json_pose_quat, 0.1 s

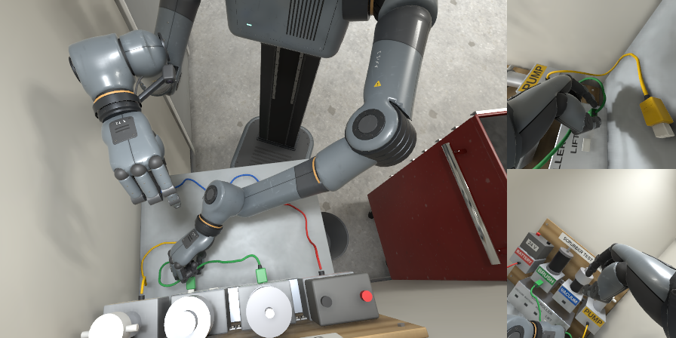R 584 -55 370, 44 39 -81, 61 53 59, 7, tips 17 30 124, 25 63 125, 6 44 75, -13 40 67. L 696 -44 57, 59 25 -77, -68 67 -30, 9, tips 17 -29 123, 25 -63 125, 6 -44 75, -13 -40 66. Base. Camera 656 113 792, -35 -12 -93, -32 95 -1
{"right": {"position": [0.584, -0.055, 0.370], "rotation": [0.125, 0.395, 0.865, 0.285], "gripper": 0.007, "thumb": [0.017, 0.030, 0.124], "index": [0.025, 0.063, 0.125], "middle": [0.006, 0.044, 0.075], "ring": [-0.013, 0.040, 0.067]}, "left": {"position": [0.696, -0.044, 0.057], "rotation": [0.337, -0.408, 0.848, -0.016], "gripper": 0.009, "thumb": [0.017, -0.029, 0.123], "index": [0.025, -0.063, 0.125], "middle": [0.006, -0.044, 0.075], "ring": [-0.013, -0.040, 0.066]}, "base": [0.000, 0.000, 0.000]}

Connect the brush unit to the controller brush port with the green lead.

{"right": {"thumb": [0.017, 0.029, 0.124]}, "left": {"rotation": [0.337, -0.408, 0.848, -0.015], "gripper": 0.006, "thumb": [0.017, -0.030, 0.123], "index": [0.025, -0.062, 0.125], "ring": [-0.013, -0.040, 0.067]}}
